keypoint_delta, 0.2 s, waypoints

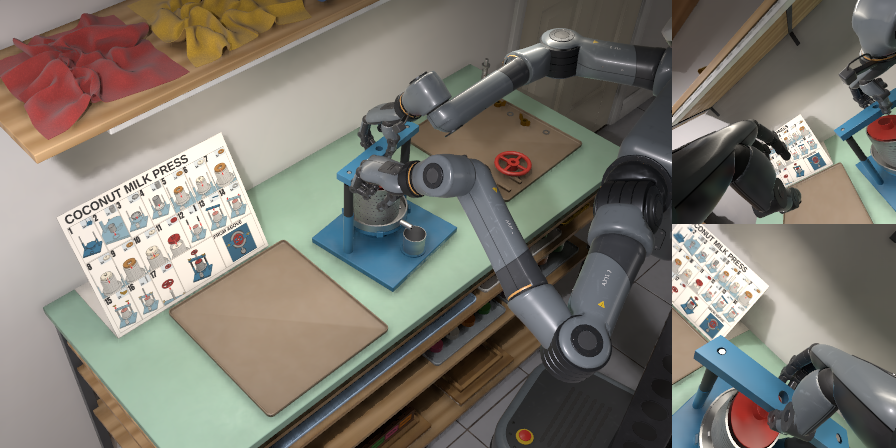R 94 1188 1442, 0 100 0, -76 0 65, 34, tips 17 21 123, 26 71 125, 6 71 125, -13 42 56. L 63 1074 1164, -27 94 20, 76 34 -56, 24, tips 17 -18 124, 26 -74 125, 6 -44 75, -13 -40 66. Base. Camera 2236, 0 70 71, 100 0 0

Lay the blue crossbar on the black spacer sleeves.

R501499500487501509509501491t503526493i499487497m500486496r500500500 L501500499503501499496497504t500501500i499500500m500500500r500500500 B500500500
